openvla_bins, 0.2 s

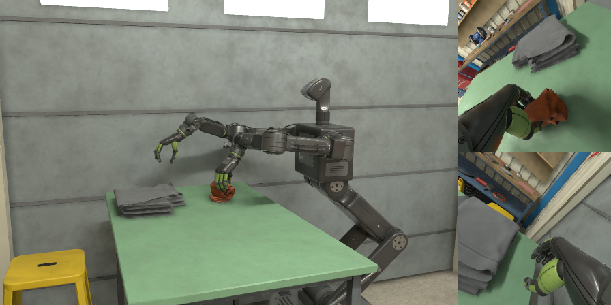R -298 36 2025, -16 98 10, -95 -13 -29, 40, tips 15 19 125, 21 74 126, 4 74 125, -13 75 122, -28 76 109. L -21 155 1910, 5 98 20, 79 -16 59, 19, tips 16 -31 124, 21 -65 125, 4 -66 125, -13 -62 122, -28 -64 109. Base. Camera 1329, 0 -99 -16

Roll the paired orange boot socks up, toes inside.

128 128 128 128 128 128 105 128 128 128 128 128 128 128 128 128 128 128 128 128 128 128 132 126 132 130 144 127 41 128 128 128 128 129 128 128 128 128 128 128 128 128 129 128 128 128 128
